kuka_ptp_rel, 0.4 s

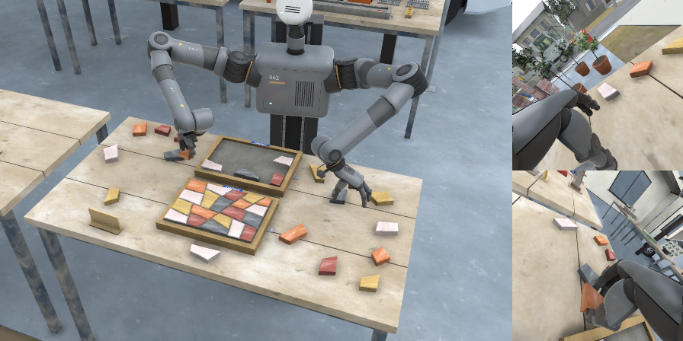R joints 86 106 -105 128 -92 101 -7, 293 -374 50, 1 0 -100, -72 -69 0, 31, tips 17 21 124, 26 69 125, 6 67 125, -13 42 57. L joints 105 64 -115 109 -97 90 -33, 468 243 43, 0 1 -100, -7 -100 -1, 87, tips 16 5 124, 28 -98 125, 6 -98 125, -13 -40 66. Torso joints 608. Base. Camera 1768 129 1190, -77 -12 -63, -16 99 0

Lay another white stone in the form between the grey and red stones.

R: PTP_REL {A1 2.89, A2 -13.61, A3 -0.87, A4 6.28, A5 7.39, A6 -2.18, A7 18.55}
R: GRIP(16.0)
L: PTP_REL {A1 -2.20, A2 8.01, A3 -2.81, A4 -7.84, A5 -3.98, A6 -4.73, A7 -11.99}
L: GRIP(86.5)
